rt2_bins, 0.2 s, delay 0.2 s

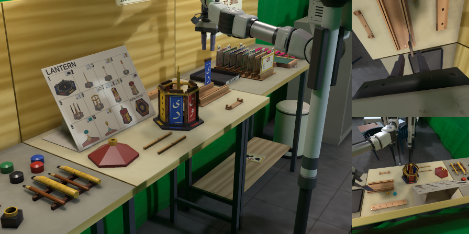R 908 -38 202, -2 -1 -100, 93 37 -3, 32. Base. Camera -686 1158 677, 78 -50 -38, -54 -84 0

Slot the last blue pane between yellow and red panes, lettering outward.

0 128 128 128 128 128 128 181 128 128 128
